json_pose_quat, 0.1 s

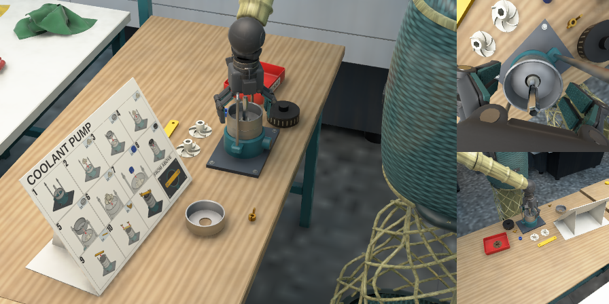R 544 -63 111, 0 -1 -100, -87 -50 0, 112. Camera 122 1357 1131, 25 -75 -61, -95 -31 0
{"arm": {"position": [0.544, -0.063, 0.111], "rotation": [0.003, 0.866, -0.500, 0.003], "gripper": 0.112}}

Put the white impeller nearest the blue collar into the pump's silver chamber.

{"arm": {"position": [0.544, -0.062, 0.128], "rotation": [0.003, 0.866, -0.500, 0.002]}}
